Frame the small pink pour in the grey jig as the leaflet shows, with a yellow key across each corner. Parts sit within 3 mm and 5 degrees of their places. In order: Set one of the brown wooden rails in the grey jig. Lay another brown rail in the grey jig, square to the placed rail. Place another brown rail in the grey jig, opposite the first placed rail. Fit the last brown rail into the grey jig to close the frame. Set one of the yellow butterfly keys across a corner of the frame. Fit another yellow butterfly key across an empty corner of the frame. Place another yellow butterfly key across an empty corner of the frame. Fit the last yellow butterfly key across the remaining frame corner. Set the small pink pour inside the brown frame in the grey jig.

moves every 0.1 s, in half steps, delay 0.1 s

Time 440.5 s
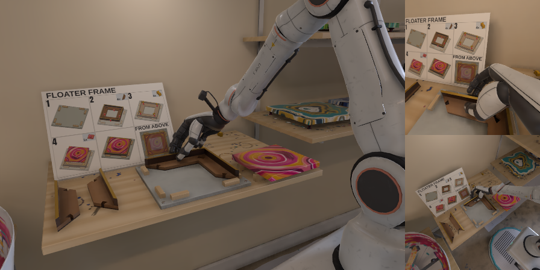C517 R481589483445581479462498592027t522542676i534590678m509589678r486557591l470554582e566477393

Rl500501502
hold
hold
R502494500
R502488500
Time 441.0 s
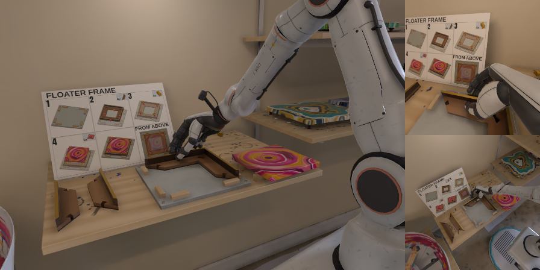C517 R481589483445581479462498592025t522544676i534590678m509589678r486557594l470555584e566477393

R502478498
R499472496t500496500i500503500m500504500
R491470493500498500500
R476470488502496500500
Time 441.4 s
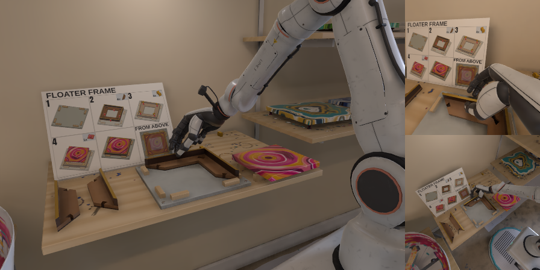C517 R481584482445581479462498592028t522542676i534591678m509591678r486557594l470555584e567475391

R450474478510486496500
R426476469517474493500
R411480462523466490500
R405484455527462490500
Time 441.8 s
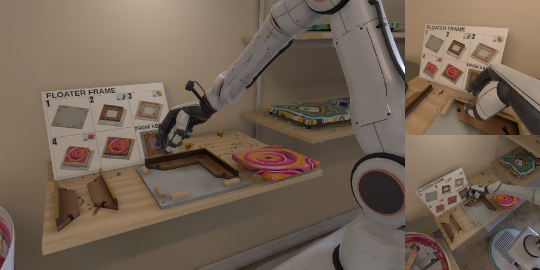C517 R469579478452585479449492586032t521540676i534593678m509593678r486557594l470555584e565475389

R407486452529460491500
R415488451529458491500
R423492450529458491500
R429494449527460492500
